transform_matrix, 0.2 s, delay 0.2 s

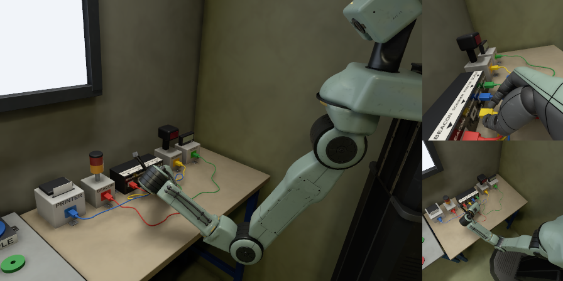R 642 -205 50, 63 -38 -67, -52 -85 -1, 6, tips 20 37 149, 21 69 150, 8 54 75, -13 51 67. Base. Camera 283 722 666, 14 -91 -40, -98 -19 10
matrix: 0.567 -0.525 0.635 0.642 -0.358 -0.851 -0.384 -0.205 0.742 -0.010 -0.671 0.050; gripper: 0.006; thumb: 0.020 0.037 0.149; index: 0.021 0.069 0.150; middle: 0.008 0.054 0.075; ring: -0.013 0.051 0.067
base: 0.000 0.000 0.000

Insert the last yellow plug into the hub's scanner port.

matrix: 0.521 -0.523 0.674 0.648 -0.379 -0.850 -0.367 -0.207 0.765 -0.065 -0.641 0.051; gripper: 0.000; thumb: 0.020 0.044 0.147; index: 0.023 0.062 0.148; middle: 0.008 0.054 0.076; ring: -0.013 0.052 0.067
